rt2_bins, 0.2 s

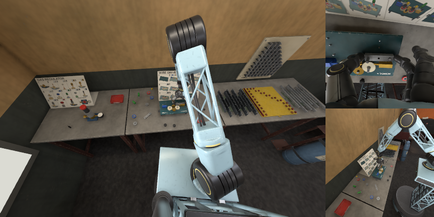R 660 88 936, -1 -4 -100, 18 -98 3, 82, tips 0 -55 176, 30 95 176, 0 50 178, -30 97 176. Base. Camera 11 209 1771, 56 4 -83, 7 -100 0

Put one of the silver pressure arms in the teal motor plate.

0 128 128 128 128 128 128 117 128 127 128 128 128 128 128 130 128 128 128 128 128 128 128
